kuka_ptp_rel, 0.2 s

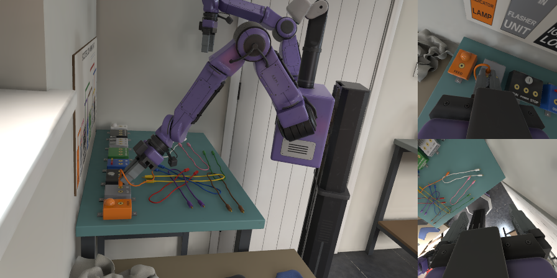R joints 167 13 17 70 119 126 147, 480 -250 1253, 0 0 -100, 0 -100 0, 94. L joints 150 18 -9 119 -116 -32 143, 537 435 899, 55 43 -72, 62 -79 -1, 10. Torso joints 685. Base. Camera 138 1305 1349, 17 -94 -31, -97 -22 11

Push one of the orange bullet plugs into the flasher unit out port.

R: PTP_REL {A1 0.06, A2 -0.03, A3 0.03, A4 0.04, A5 0.01, A6 0.01, A7 0.04}
L: PTP_REL {A1 0.04, A2 0.09, A3 -0.04, A4 0.03, A5 -0.10, A6 -0.01, A7 0.02}
L: GRIP(0.0)
